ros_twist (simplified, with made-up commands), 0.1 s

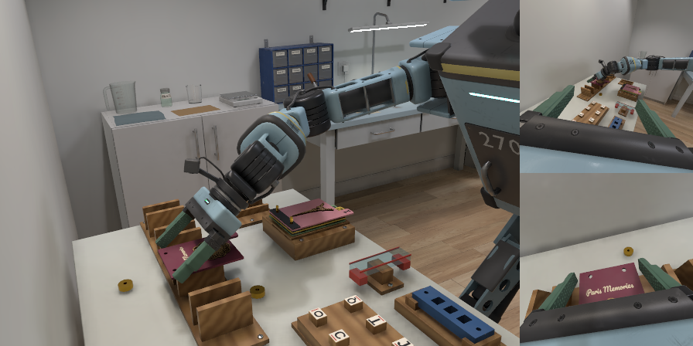R 777 -132 75, 80 1 -60, 1 -100 0, 110. L 433 292 285, 47 -87 -13, -88 -45 -17, 110. Base. Camera 890 516 451, -37 -86 -35, -91 42 -6

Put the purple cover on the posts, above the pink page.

right_twist: {linear: {x: 0.000, y: 0.000, z: 0.000}, angular: {x: 0.00, y: 0.00, z: 0.00}}
right_gripper: {position: 0.070}
left_twist: {linear: {x: 0.000, y: 0.000, z: 0.000}, angular: {x: 0.00, y: 0.00, z: 0.00}}
left_gripper: {position: 0.110}
cmd_vel: {linear: {x: 0.000, y: 0.000}, angular: {z: 0.00}}
